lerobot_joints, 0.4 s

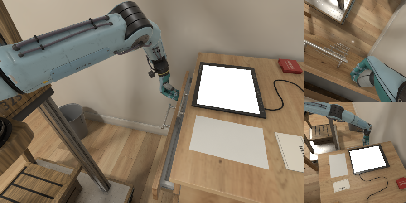R joints -52 80 36 66 105 -59 122, 567 557 698, 84 -15 -52, -51 8 -85, 0, tips 14 46 123, 22 53 126, 4 51 124, -13 50 121, -27 49 109. Torso joints 627. Camera 672 -172 1290, -24 72 -65, 96 29 -3
{"j1.pos": -52.1, "j2.pos": 80.0, "j3.pos": 36.4, "j4.pos": 65.8, "j5.pos": 105.4, "j6.pos": -58.7, "j7.pos": 121.8, "grip.pos": 0, "thumb_x.pos": 13.9, "thumb_y.pos": 46.1, "thumb_z.pos": 122.7, "index_x.pos": 21.5, "index_y.pos": 52.7, "index_z.pos": 125.9, "middle_x.pos": 3.6, "middle_y.pos": 50.9, "middle_z.pos": 124.2, "ring_x.pos": -12.5, "ring_y.pos": 50.2, "ring_z.pos": 121.2, "little_x.pos": -27.0, "little_y.pos": 49.1, "little_z.pos": 108.7, "t1.pos": 626.8}

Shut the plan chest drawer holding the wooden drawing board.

{"j1.pos": -49.4, "j2.pos": 82.5, "j3.pos": 36.1, "j4.pos": 58.3, "j5.pos": 105.3, "j6.pos": -58.8, "j7.pos": 114.7, "grip.pos": 0, "thumb_x.pos": 16.0, "thumb_y.pos": 49.6, "thumb_z.pos": 121.7, "index_x.pos": 20.2, "index_y.pos": 47.4, "index_z.pos": 123.8, "middle_x.pos": 3.7, "middle_y.pos": 49.7, "middle_z.pos": 124.2, "ring_x.pos": -12.5, "ring_y.pos": 49.2, "ring_z.pos": 120.9, "little_x.pos": -27.1, "little_y.pos": 49.0, "little_z.pos": 108.7, "t1.pos": 626.8}
